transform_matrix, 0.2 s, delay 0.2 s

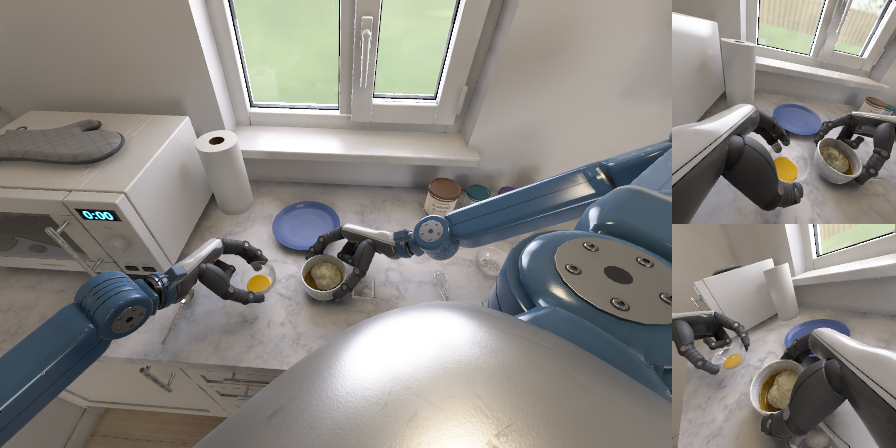R 453 -318 951, 14 76 -63, 98 -18 0, 100, tips 21 5 177, 34 128 178, 8 125 178, -14 58 83, -30 58 75. L 529 -174 989, -37 -60 -70, -85 52 0, 71, tips 21 -18 176, 34 -111 178, 9 -108 178, -14 -58 83, -30 -58 75. Camera 116 -55 1578, 52 -45 -72, -66 -75 0
right matrix: 0.119 0.983 0.141 0.453 0.619 -0.184 0.764 -0.318 0.777 -0.004 -0.630 0.951; gripper: 0.100; thumb: 0.021 0.005 0.177; index: 0.034 0.128 0.178; middle: 0.008 0.125 0.178; ring: -0.014 0.058 0.083; little: -0.030 0.058 0.075
left matrix: -0.369 -0.852 -0.372 0.529 -0.601 0.524 -0.604 -0.174 0.709 0.001 -0.705 0.989; gripper: 0.071; thumb: 0.021 -0.018 0.176; index: 0.034 -0.111 0.178; middle: 0.009 -0.108 0.178; ring: -0.014 -0.058 0.083; little: -0.030 -0.058 0.075

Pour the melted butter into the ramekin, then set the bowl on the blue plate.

right matrix: 0.118 0.983 0.141 0.453 0.618 -0.184 0.764 -0.319 0.777 -0.003 -0.629 0.951; gripper: 0.085; thumb: 0.022 0.016 0.178; index: 0.034 0.123 0.178; middle: 0.008 0.119 0.178; ring: -0.015 0.059 0.081; little: -0.030 0.059 0.073
left matrix: -0.426 -0.843 -0.328 0.528 -0.625 0.536 -0.567 -0.244 0.654 -0.036 -0.755 1.023; gripper: 0.056; thumb: 0.022 -0.030 0.175; index: 0.033 -0.104 0.177; middle: 0.009 -0.102 0.177; ring: -0.015 -0.059 0.080; little: -0.030 -0.059 0.073
